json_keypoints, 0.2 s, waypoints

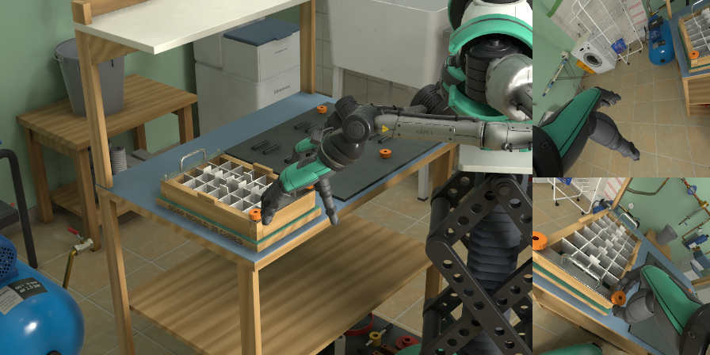R 405 2 897, 0 0 -100, 89 -45 0, 26, tips 13 27 124, 24 67 125, 6 68 125, -10 41 57, -22 41 52. L 336 451 1068, 0 0 -100, -100 0 0, 96, tips 15 12 123, 21 -106 124, 4 -106 125, -13 -107 122, -28 -104 102. Base. Camera 88 1728 1833, 21 -86 -47, -97 -22 -3
{"right": {"points": [405.3, 1.5, 1017.0, 385.0, 12.5, 897.0, 425.9, -8.3, 896.9], "thumb": [13.2, 26.5, 124.3], "index": [23.6, 66.9, 125.1], "middle": [5.7, 67.8, 125.3], "ring": [-9.8, 40.9, 57.4], "little": [-22.0, 40.6, 51.7]}, "left": {"points": [336.0, 450.9, 1188.3, 278.3, 450.6, 1068.1, 394.3, 450.6, 1068.4], "thumb": [15.1, 12.0, 123.1], "index": [21.1, -105.7, 124.2], "middle": [4.0, -106.2, 125.3], "ring": [-12.5, -106.9, 121.5], "little": [-28.1, -104.4, 102.2]}, "base": [0.0, 0.0, 0.000]}

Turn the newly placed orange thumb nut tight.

{"right": {"points": [406.2, 1.1, 1016.7, 381.2, 1.3, 896.8, 430.3, 0.1, 896.6], "thumb": [14.2, 24.5, 124.3], "index": [23.7, 68.4, 124.9], "middle": [5.7, 69.8, 125.3], "ring": [-9.9, 41.1, 57.9], "little": [-21.7, 40.3, 51.6]}, "left": {"points": [335.7, 449.4, 1189.0, 278.1, 449.2, 1068.8, 394.1, 449.2, 1069.2]}, "base": [0.0, -0.1, 0.000]}
